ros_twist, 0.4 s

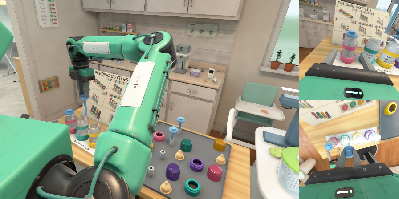R 568 52 255, 0 -1 -100, -41 -91 1, 24. L 556 189 72, 91 -40 -9, -41 -91 -1, 76. Base. Camera -109 -344 585, 90 13 -42, 17 -98 6

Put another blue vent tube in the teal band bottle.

right_twist: {linear: {x: 0.011, y: 0.068, z: -0.035}, angular: {x: 0.00, y: 0.00, z: 0.00}}
right_gripper: {position: 0.019}
left_twist: {linear: {x: 0.000, y: 0.000, z: 0.000}, angular: {x: 0.00, y: 0.00, z: 0.00}}
left_gripper: {position: 0.076}
cmd_vel: {linear: {x: 0.000, y: 0.000}, angular: {z: 0.000}}
